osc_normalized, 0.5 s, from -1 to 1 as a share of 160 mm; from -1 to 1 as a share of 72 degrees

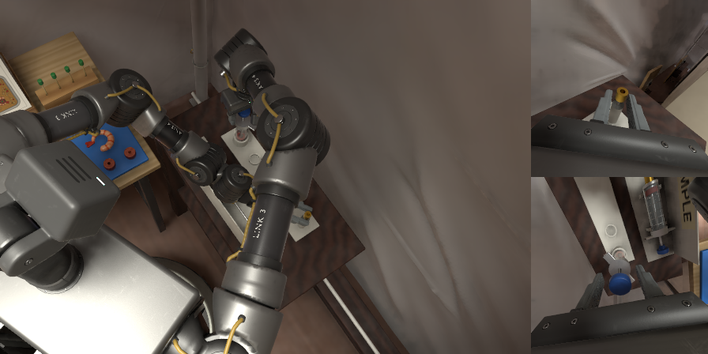R 580 30 160, 0 0 -100, -88 48 0, 56. L 474 -234 83, 30 -88 -37, -95 -32 0, 26. Base. Camera 70 -240 1248, 35 12 -93, 55 -83 10

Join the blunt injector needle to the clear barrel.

[0.001, -0.001, -0.202, 0.000, 0.003, 0.000, 0.70, 0.000, 0.002, -0.002, 0.002, -0.006, 0.000, 1.00, 0.000, 0.000, 0.000]
